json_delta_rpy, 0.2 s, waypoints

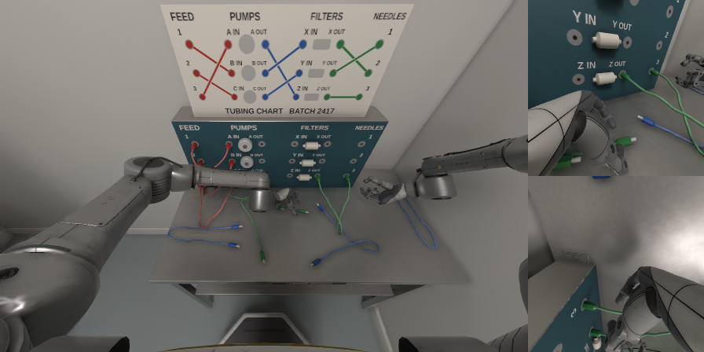R 632 -423 116, 54 84 -4, -8 0 -100, 17, tips 16 27 122, 18 74 123, 7 47 80, -11 44 71. L 570 -153 36, -16 -63 -76, -97 25 0, 16, tips 16 -28 122, 18 -74 123, 7 -47 80, -11 -43 72. Base. Head 0 46. Camera 137 -2 686, 69 0 -72, 0 -100 0

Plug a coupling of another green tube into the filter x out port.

{"right": {"position": {"x": 0.4, "y": 0.1, "z": -0.8}, "rotation": {"roll": -0.1, "pitch": 0.0, "yaw": 0.0}, "grip": 0.17, "thumb": {"thumb_x": 0.3, "thumb_y": 0.0, "thumb_z": -1.0}, "index": {"index_x": -0.2, "index_y": 0.2, "index_z": 0.1}, "middle": {"middle_x": -0.7, "middle_y": 0.5, "middle_z": -0.9}, "ring": {"ring_x": 0.0, "ring_y": 0.0, "ring_z": 0.1}}, "left": {"position": {"x": -2.0, "y": -20.0, "z": -30.0}, "rotation": {"roll": -0.4, "pitch": 0.3, "yaw": 0.4}, "index": {"index_x": -0.6, "index_y": 0.0, "index_z": -0.2}, "middle": {"middle_x": -0.4, "middle_y": -0.1, "middle_z": -0.3}, "ring": {"ring_x": 0.2, "ring_y": -0.7, "ring_z": -0.6}}, "base": {"forward": -0.3, "left": 0.0, "turn_left": 0.0}, "head": {"pan": -0.5, "tilt": -0.1}}
